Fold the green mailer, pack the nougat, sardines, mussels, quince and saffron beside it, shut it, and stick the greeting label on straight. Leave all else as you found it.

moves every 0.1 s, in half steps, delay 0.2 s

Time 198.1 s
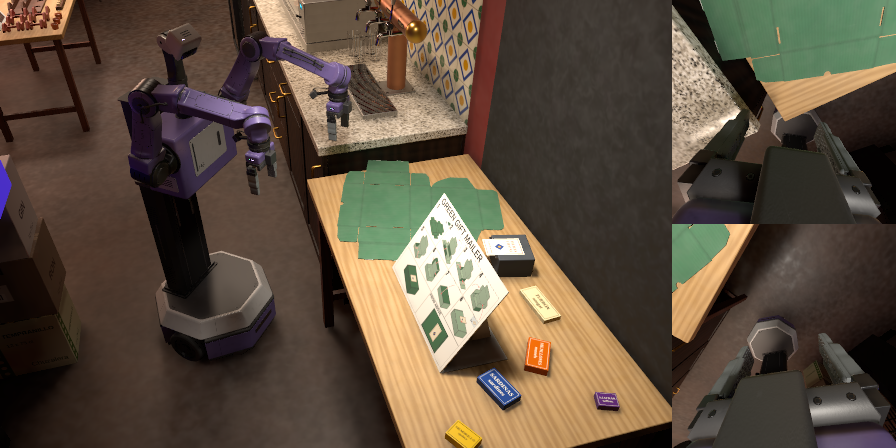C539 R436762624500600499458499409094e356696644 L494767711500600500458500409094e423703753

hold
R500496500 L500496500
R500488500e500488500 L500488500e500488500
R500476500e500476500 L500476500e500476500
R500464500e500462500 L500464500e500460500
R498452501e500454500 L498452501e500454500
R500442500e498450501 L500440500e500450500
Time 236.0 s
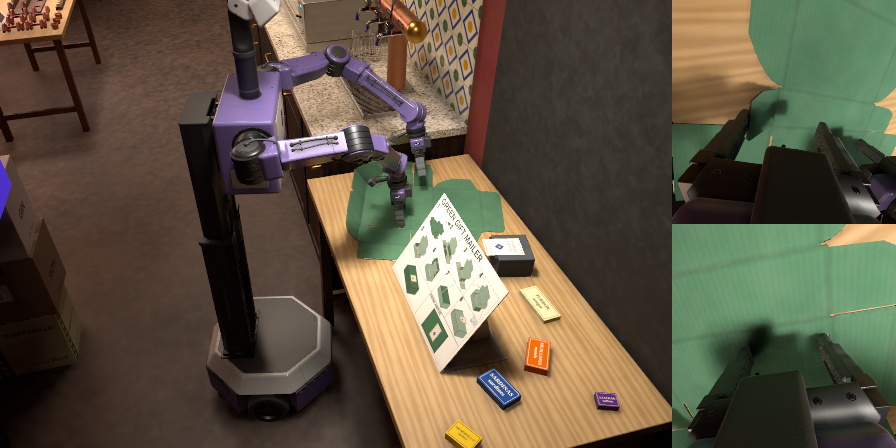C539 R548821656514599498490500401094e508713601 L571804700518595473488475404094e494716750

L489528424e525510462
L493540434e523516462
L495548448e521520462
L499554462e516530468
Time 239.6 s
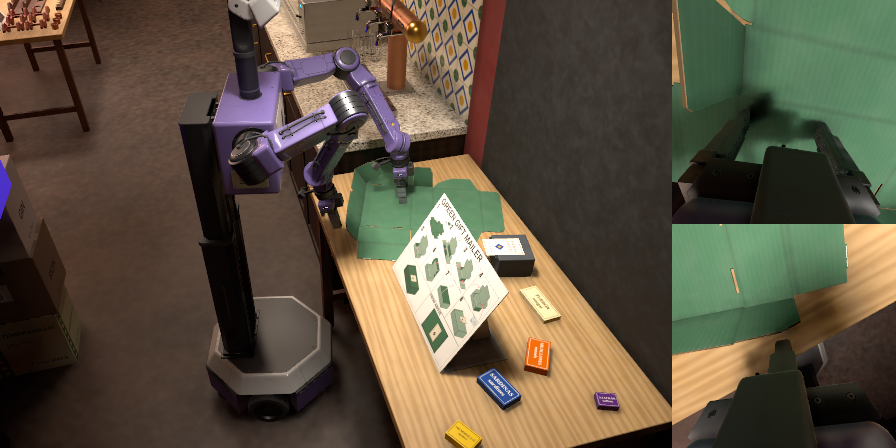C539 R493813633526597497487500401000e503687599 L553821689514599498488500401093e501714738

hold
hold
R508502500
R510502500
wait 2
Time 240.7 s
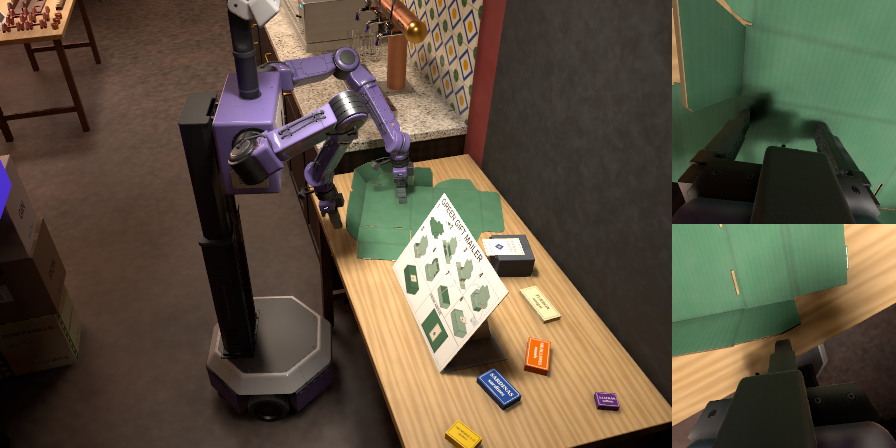C539 R494813632526597497488500401000e503687598 L553821689514599498488500401093e501714737

R602510494500500508500
R602498514500500512500e502500482
R593484547502500514500e506510484
R577484571504500516500e512530492
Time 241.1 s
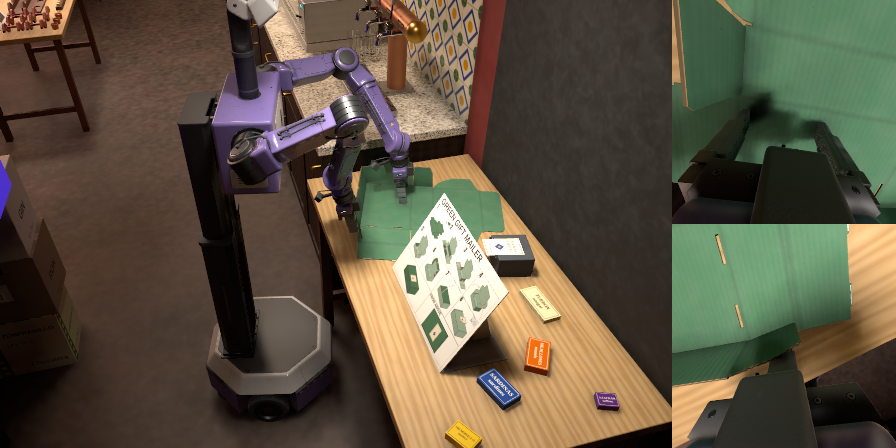C539 R509815630523597497488500401000e504688592 L553821689515599498488500401093e501714737

R553494585504500516500e516544506
R531502587502500516500e514548520
R501510584502500514500
R481516578502500512500
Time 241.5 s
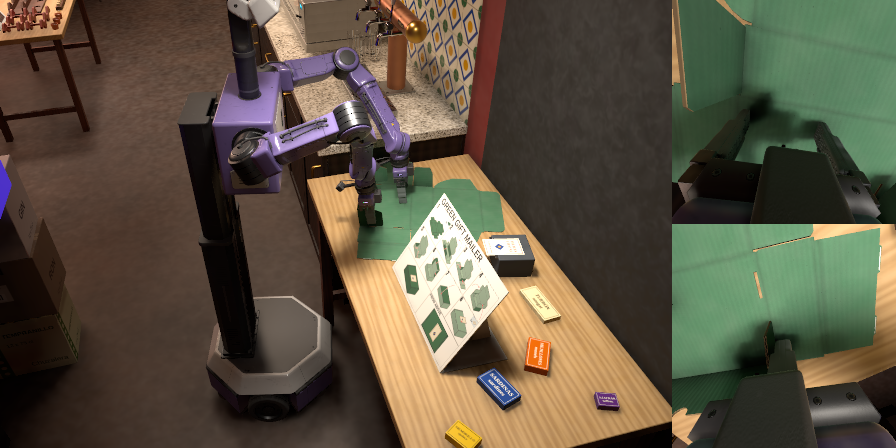C539 R522812640514599498487500401000e506692591 L553821689514599498488500401093e501714737

R467520561502500508500
R465522545
R474518526
R492510510500500502537
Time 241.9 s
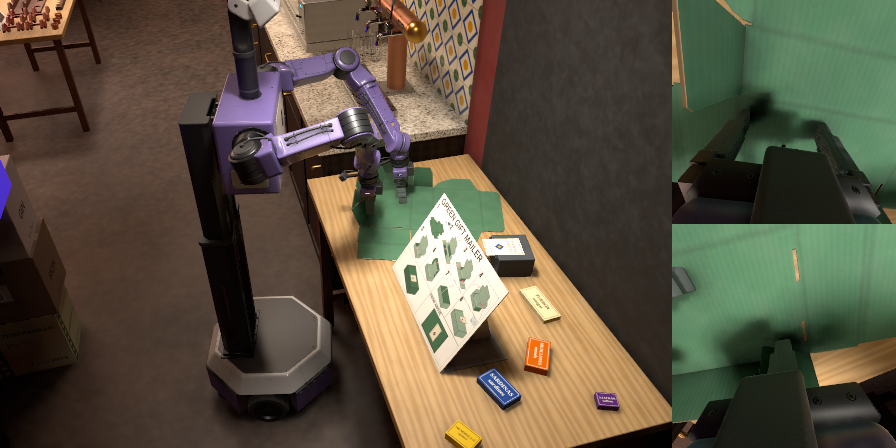C539 R520814654506600499487499401000e507699598 L553821689514599498488500401093e501714737

R540500493e508516478
R586494481502500502540e515526458
R621492468502500502533e517534446
R627490456504500500528e515532446
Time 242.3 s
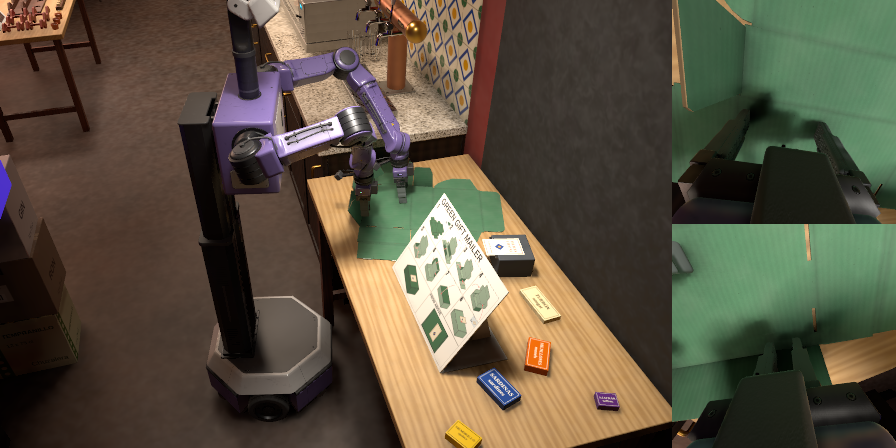C539 R518816657505600499488499401037e506700601 L553821689514599498488500401093e501714737

R615490436506500492500e509512436
R599488414508500484500e503490424
R584490397510502478500e497476414
R578492391512502476500e493476412
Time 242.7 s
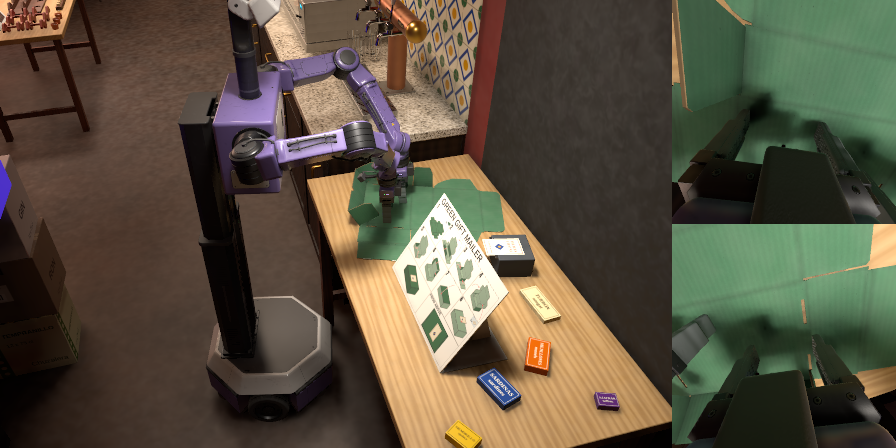C539 R538814650506600501487502401077e509705591 L553821689514599498488500401093e501714737

R580512399510502480500e495502426
R581528415508500486500
R561530447
hold
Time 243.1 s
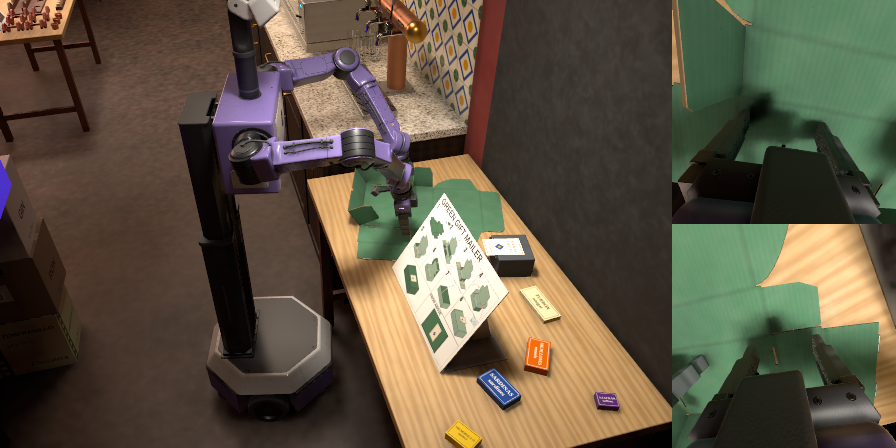C539 R552813631519598507487510401077e508702576 L553821689514599498488500401093e501714737

hold
hold
hold
R504504500
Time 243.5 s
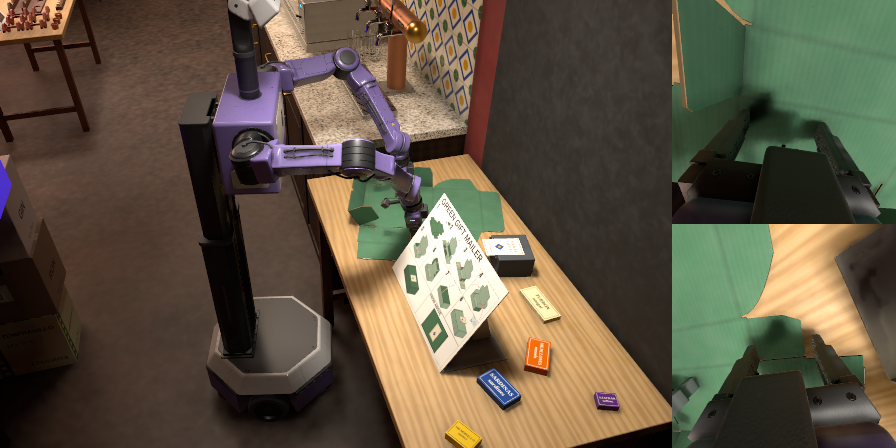C539 R560816624522597509488512402077e508706571 L553821689514599498488500401093e501714737

R504506500
R504506502
hold
hold
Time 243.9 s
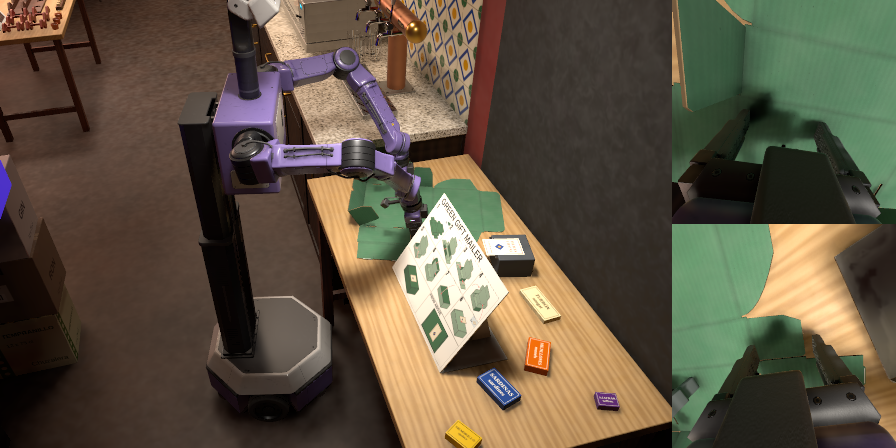C539 R560816624522597509488512401077e508706572 L553821689514599498488500401093e501714737

hold
R506514504
R508522506
R508526506
R508520506
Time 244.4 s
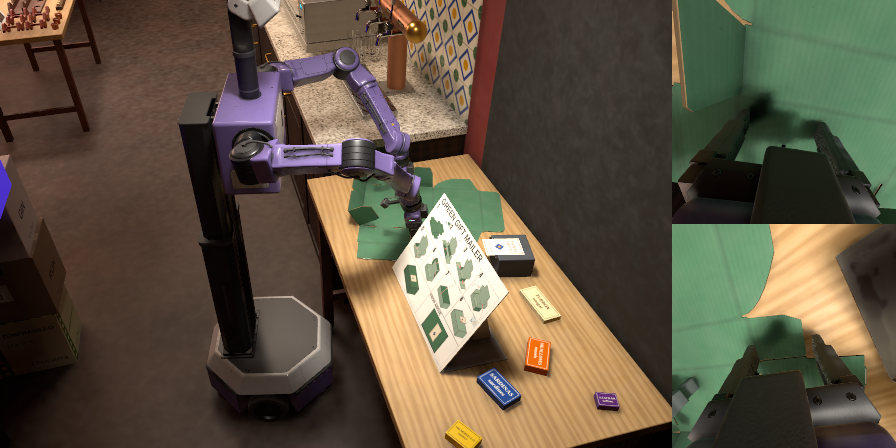C539 R560817625522597509488512401077e509707572 L553821689514599498488500401093e501714737

R506514512
R508508518498500500500
R508510520498500500500
R508510514496500500500
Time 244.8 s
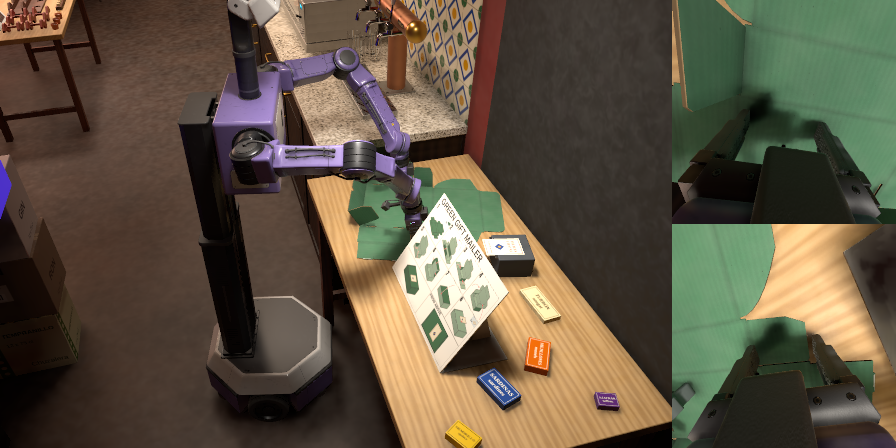C539 R560820626522597509488512401077e509709574 L553821689514599498488500401093e501714737

R506516510492500500500
R506522510488500502500 L500524500
R506522510488500502500
R506518510488500502495
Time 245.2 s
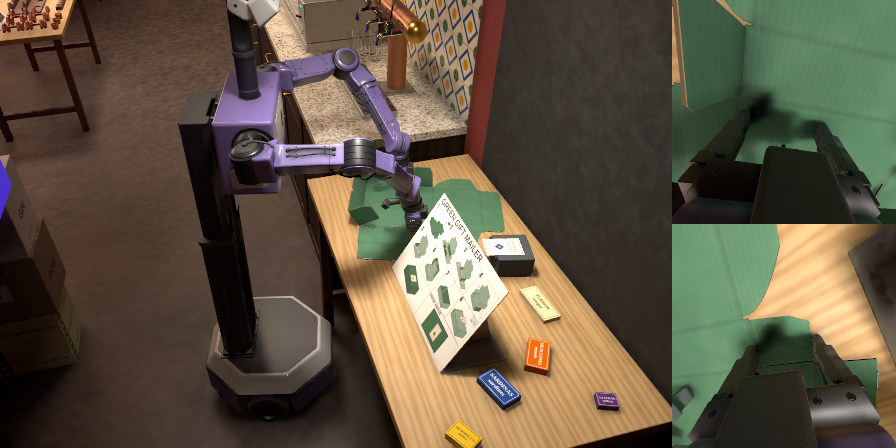C539 R560820627522597504487507401078e510710578 L553821689514599498488500401093e501714737

R506514510482500504500e501516538
R506510512470500506500e499518558 L500524500
R506506514460498505500e497524572
R506504516456498505500
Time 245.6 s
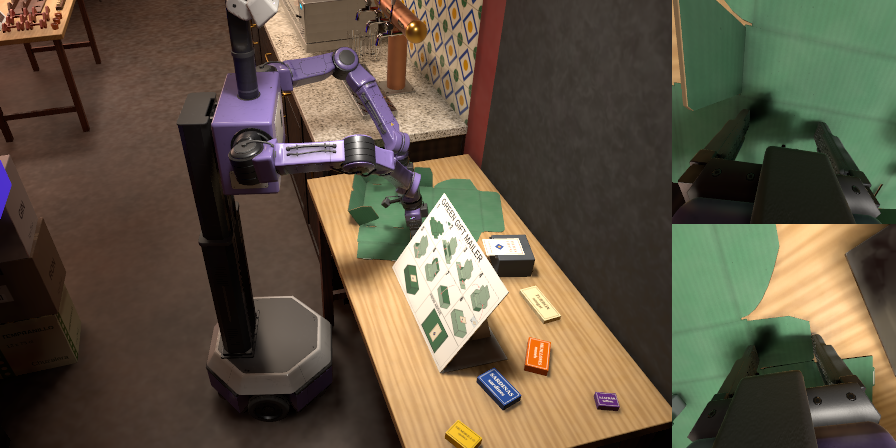C539 R560820627521598495487498401077e510710583 L553821689515599498488500401093e501714737

R508504516454498505506
R508504516456498505500
R508504518456498505500
R506502518458498505500
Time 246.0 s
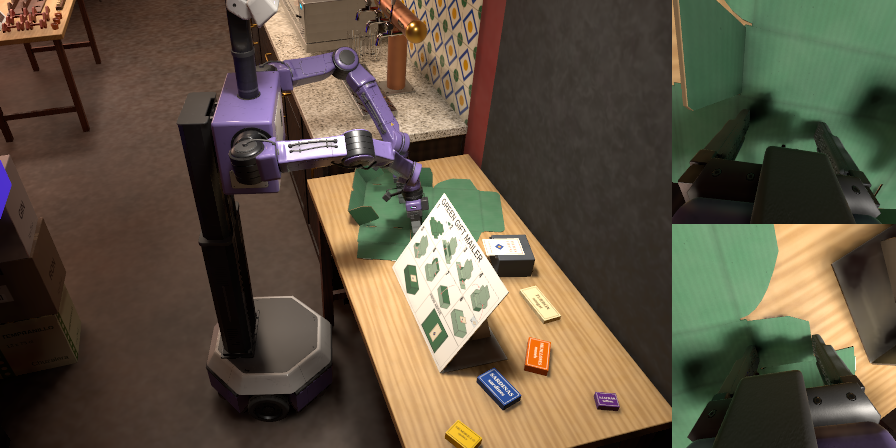C539 R561817628517594471487473405077e509713596 L553821689515599498488500401093e502714737

R506496512
R504490506494498500500
R504496500518498498500
R504502496534498497520e521444434
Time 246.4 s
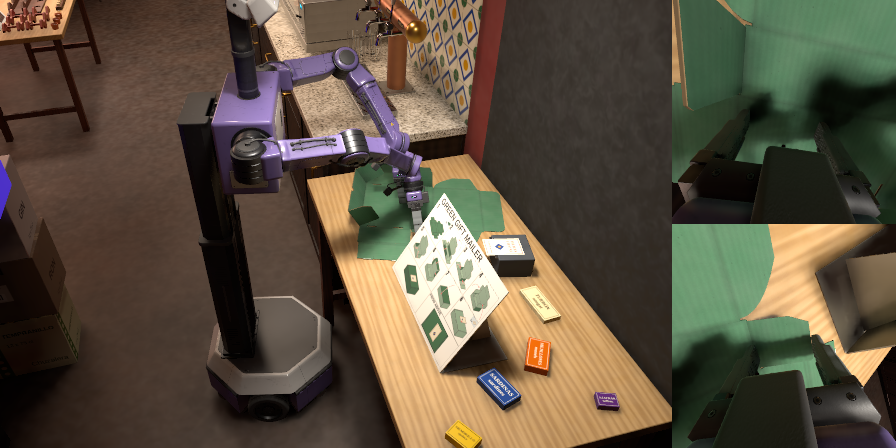C539 R561814629514584448488449415075e505722609 L553821689515599498488500401093e502714737

R504510494542500495500
R504514494544500495500
R502518496546500495500
R502520498546500497500
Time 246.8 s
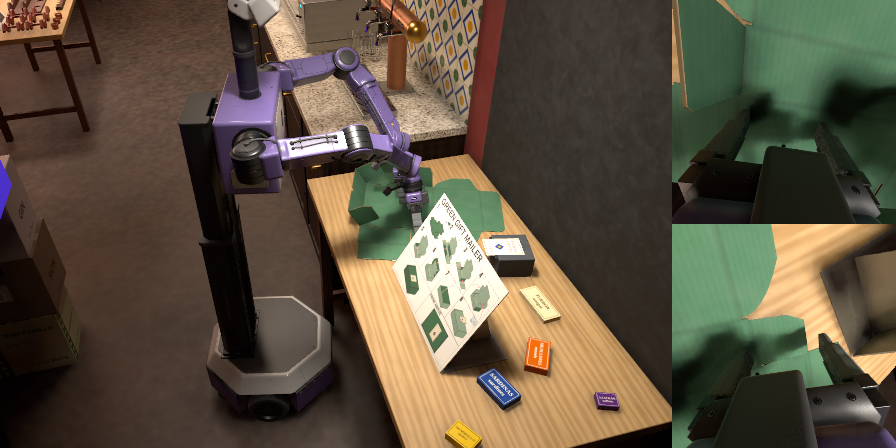C539 R561814629517591461488463408094e508713601 L553821689514599498488500401093e501714737

R504524498546500497500e505496414
R508524498544500495500
R508518506538500497500
R508502514530500496500
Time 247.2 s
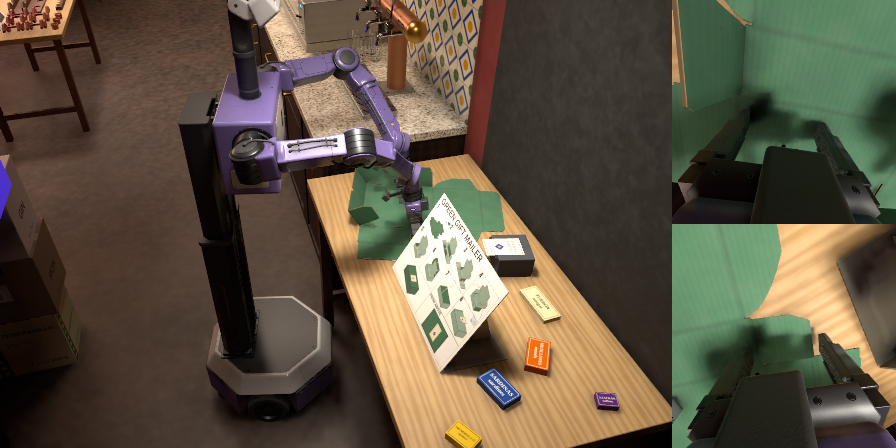C539 R561817628520597488488490401094e510709587 L553821689514599498488500401093e501714737

R508476522526500496500
R508454524526500496500
R509438532526500498500e491474456
R509434546524500498500e491478464
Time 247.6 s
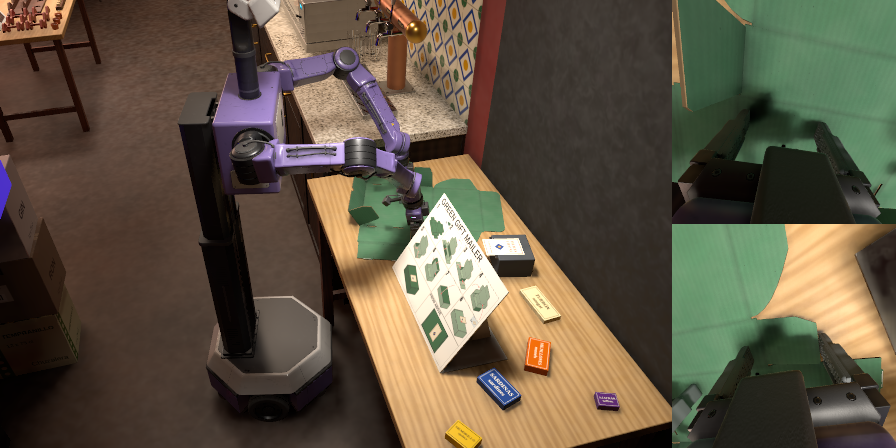C539 R561818630522597508488510401094e510709577 L553821689514599498488500401093e501714737

R513442564518500498500
R515456576
R515478584
R511496588
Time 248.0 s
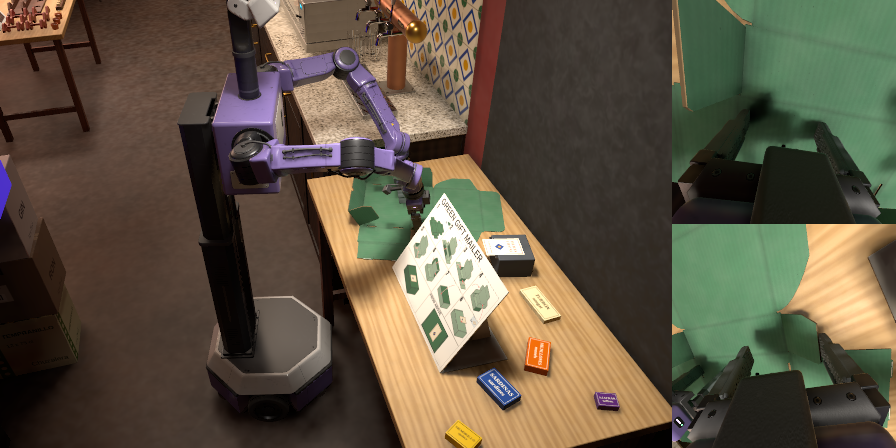C539 R562806636524595521488525404094e508704571 L553821689514599498488500401093e501714738

R509516586
R511528580e505540566
R511540568e503550558
R511550554
